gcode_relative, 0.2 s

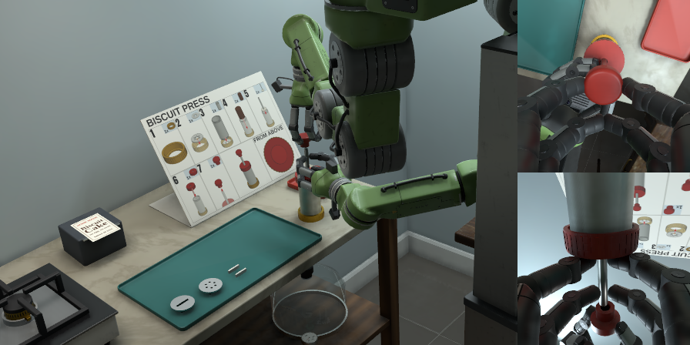R 522 -22 151, 97 -24 0, 24 97 0, 9, tips 18 -14 145, 18 11 144, -18 11 144, -18 -11 144. L 518 -32 224, -1 0 -100, 37 -93 -1, 27, tips 19 21 146, 18 -22 147, -18 -5 141, -18 5 141. Base. Camera -708 996 947, 73 -51 -45, -61 -78 -10

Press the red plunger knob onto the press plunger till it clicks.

T1 G91 G1 X3.7 Y-0.9 Z0.0 A0.0 B0.0 C0.0 S4.5
T1 M100 (thumb) 0.0 -1.3 0.4
T1 M100 (index) 0.0 2.5 1.2
T1 M100 (middle) 0.0 2.0 1.2
T1 M100 (ring) 0.0 -2.5 1.2
T2 G91 G1 X-0.4 Y0.1 Z-8.3 A0.0 B0.0 C0.0 S12.2
